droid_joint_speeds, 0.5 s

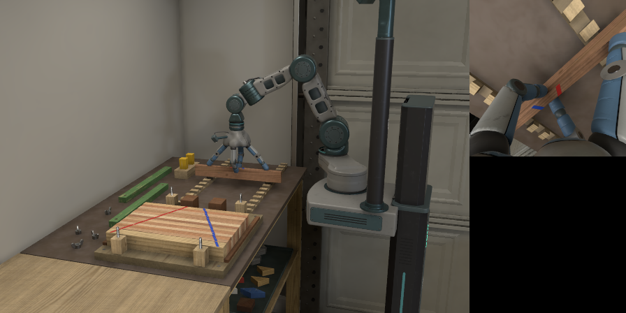R joints 60 -73 19 106 0 55 97, 508 -66 73, 0 -1 -100, 8 -100 1, 10, tips 0 -14 156, 119 0 142, 0 15 157, -119 0 143. Torso joints 582. Base. Camera -253 1741 679, 38 -88 -27, -92 -39 -1

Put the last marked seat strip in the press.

[-0.20, 0.09, -0.30, -0.24, -0.07, 0.54, 0.16, 1.00, 0.000, 0.000, 0.000, 0.000, 0.000, 0.000, 0.000, 0.000, 0.000, 0.002, 0.000, 0.001, 0.000, 0.000, 0.000, 0.000]
